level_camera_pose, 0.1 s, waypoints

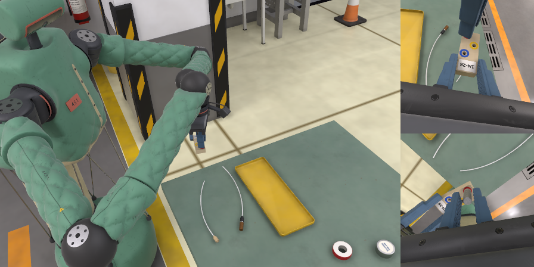R -61 762 869, 0 100 0, -13 0 -99, 21. L -77 788 927, 13 53 -84, -99 0 -15, 31. Camera 984, -5 64 76, 100 9 0
R485690467500600500487500401021 L481697482513553416401500485031

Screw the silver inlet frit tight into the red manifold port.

R485690467500600500536500407022 L481697482513553416401500484000
